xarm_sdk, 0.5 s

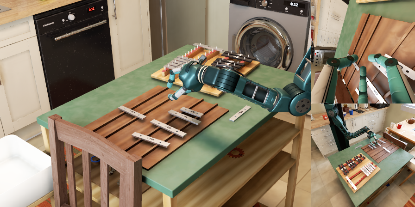R 349 463 102, 66 33 -67, -65 -21 -73, 30, tips 0 -23 153, 20 12 153, -20 12 153. Base. Camera -891 1003 802, 82 -31 -48, -38 -92 -5
arm.set_servo_cartesian([348.7, 463.3, 101.6, -132.6, 4.2, -67.4])
arm.set_gripper_position(173)
arm.move_thumb(0.0, -23.4, 152.7)
arm.move_index(20.2, 11.6, 152.9)
arm.move_middle(-20.1, 11.6, 152.8)
base.move(0.0, 0.0, 0.0)

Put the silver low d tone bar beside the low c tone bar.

arm.set_servo_cartesian([267.0, 531.7, 80.8, -149.5, 2.2, -65.7])
arm.set_gripper_position(175)
arm.move_thumb(0.0, -23.5, 152.9)
arm.move_index(20.2, 11.5, 152.9)
arm.move_middle(-20.1, 11.4, 152.8)
